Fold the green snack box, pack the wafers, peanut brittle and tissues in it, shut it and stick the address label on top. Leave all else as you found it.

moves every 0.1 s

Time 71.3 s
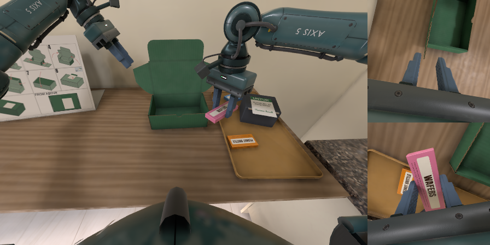C543 R528562331501600499435501576038e595514300 L454540370551586504505501400028e410522300

R470501520501482501500
R470501520501482500500
R470500519500482500500
R470500520500481501500
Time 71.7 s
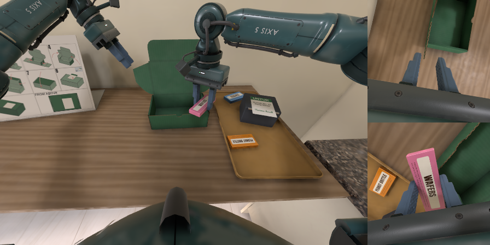C543 R515562340501600499417501555038e581515307 L454540370551586504505501400028e410522300

R470501520500481501500
R469501519500482500500
R469500519501482500500
R470501518501482501500
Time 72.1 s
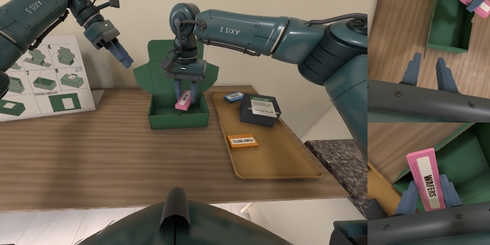C543 R501563349501600499404501529038e565517311 L454540370551586504505501400028e410522300

R470502516500482501500
R470503515500482500500
R471504513500483500500
R479507511501488500500
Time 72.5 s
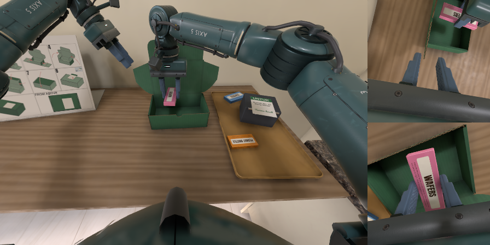C543 R488564355501600499400501502038e548519312 L454540370551586504505501400028e410522300

R489511508501493501500
R496508504
hold
hold
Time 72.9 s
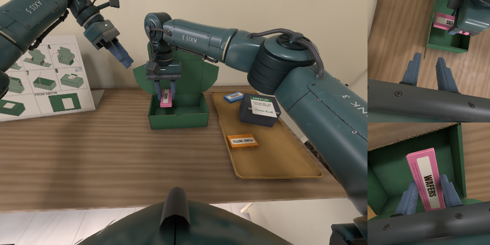C543 R485567357500600500400500496038e544522312 L454540370551586504505501400028e410522300

hold
hold
R500519499500498500500
R501538498500497500500
